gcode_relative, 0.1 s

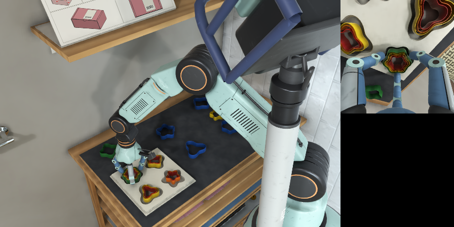R 488 230 903, 0 0 -100, 0 100 0, 63, tips 0 -40 146, 34 19 147, -34 20 147. Base. Camera -254 628 1823, 62 -49 -62, -64 -77 -3

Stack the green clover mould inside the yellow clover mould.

G91 G1 X0.0 Y0.0 Z2.0 A0.0 B0.0 C0.0 S64.2
